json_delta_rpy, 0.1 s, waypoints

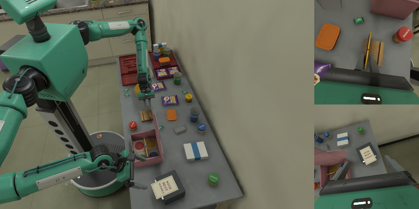R 608 -384 263, 61 19 -77, 30 -95 0, 110. L 474 148 49, 22 -48 -85, -91 -41 0, 17. Base. Camera 777 -700 1045, -19 66 -73, 97 22 -5

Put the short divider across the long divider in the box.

{"right": {"position": {"x": 0.2, "y": -0.3, "z": -0.2}}, "left": {"position": {"x": -0.1, "y": -0.6, "z": 0.4}, "rotation": {"roll": -0.1, "pitch": 0.1, "yaw": 0.0}}, "base": {"forward": -0.1, "left": -0.3, "turn_left": 0.0}}
